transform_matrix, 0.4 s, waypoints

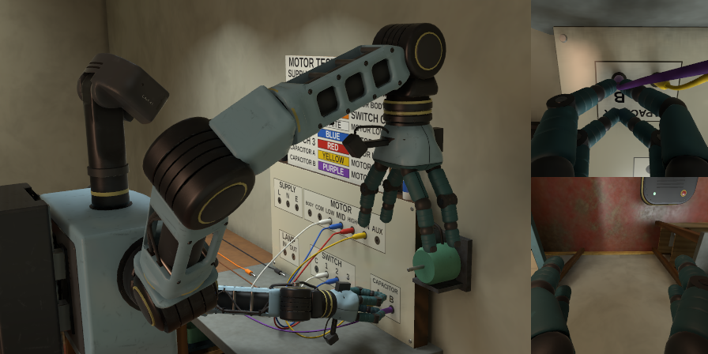R 318 -419 444, 0 0 -100, 0 100 0, 112, tips 19 -66 131, 19 66 131, -19 66 131, -19 -66 131. L 662 98 85, 98 0 -22, 0 100 1, 1, tips 19 7 130, 19 -10 130, -19 -5 130, -19 5 130. Base. Camera -230 -1094 691, 45 87 -20, 89 -46 -3
right matrix: -1.000 0.000 0.000 0.318 0.000 1.000 0.001 -0.419 0.000 0.001 -1.000 0.444; gripper: 0.112; thumb: 0.019 -0.066 0.131; index: 0.019 0.066 0.131; middle: -0.019 0.066 0.131; ring: -0.019 -0.066 0.131
left matrix: -0.215 0.004 0.977 0.662 0.007 1.000 -0.002 0.098 -0.977 0.006 -0.215 0.085; gripper: 0.001; thumb: 0.019 0.007 0.130; index: 0.019 -0.010 0.130; middle: -0.019 -0.005 0.130; ring: -0.019 0.005 0.130
base: 0.000 0.000 0.000

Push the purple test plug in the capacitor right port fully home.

right matrix: -1.000 0.000 -0.002 0.318 0.000 1.000 0.002 -0.419 0.002 0.002 -1.000 0.444
left matrix: -0.209 0.003 0.978 0.673 0.005 1.000 -0.002 0.097 -0.978 0.005 -0.209 0.085; gripper: 0.000; thumb: 0.019 -0.016 0.115; index: 0.019 0.023 0.107; middle: -0.019 0.027 0.106; ring: -0.019 -0.027 0.106
